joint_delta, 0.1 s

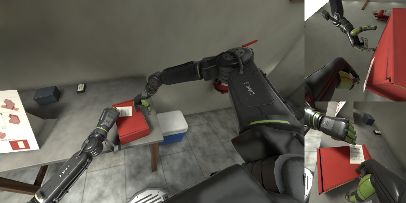R joints 99 36 -124 86 113 -37 -3, 514 -139 100, -27 -2 -96, 69 69 -20, 47, tips 15 3 124, 14 86 126, 6 43 75, -10 40 66, -21 39 59. L joints 26 26 -54 98 -44 -19 44, 561 10 111, 85 -13 -50, -27 72 -64, 0, tips 16 -40 125, 17 -52 125, 6 -44 66, -10 -42 59, -21 -41 53. Torso joints 433. Base. Camera 99 -32 623, 64 -26 -72, -38 -93 0

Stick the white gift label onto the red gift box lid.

R501503504542482512496501t500500500i501503500m500500500r500500500l499500500 L501501499500504499501500t499495498i501504499m500500501r500501501l501501502 B500500500
